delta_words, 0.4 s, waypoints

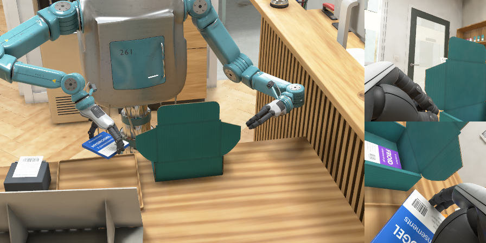R -264 996 1507, 0 100 0, 81 0 -59, 96, tips 15 -16 120, 21 113 120, 4 113 120. L 219 985 1603, -83 49 -26, 2 50 87, 0, tips 15 -41 124, 21 -51 126, 4 -50 125. Base. Camera 1913, -1 52 85, 100 1 0

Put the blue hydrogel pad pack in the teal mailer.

R right 70 away 20 ccw 18t500510503i499488504m500497501 L left 1 tipaway 0t501496499i500503500m500500499 B500500500
